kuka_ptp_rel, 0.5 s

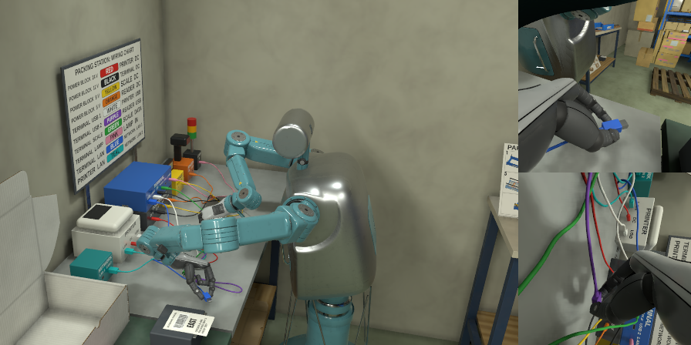R joints 119 -1 -106 121 46 -108 65, 486 -10 39, 48 -60 -64, 79 62 1, 5, tips 15 33 124, 15 60 126, 7 45 65. L joints 133 56 -137 95 -51 115 87, 360 418 40, -47 53 -71, 75 66 0, 4, tips 16 -34 124, 15 -62 125, 7 -45 64. Torso joints 141. Base. Camera -2 1637 974, 16 -90 -40, -98 -19 4

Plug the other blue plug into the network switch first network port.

R: PTP_REL {A1 8.28, A2 3.54, A3 -1.45, A4 4.88, A5 8.19, A6 2.26, A7 4.76}
R: GRIP(0.0)
L: PTP_REL {A1 4.60, A2 -10.48, A3 -5.46, A4 -1.78, A5 -1.93, A6 0.60, A7 -12.52}
L: GRIP(0.0)
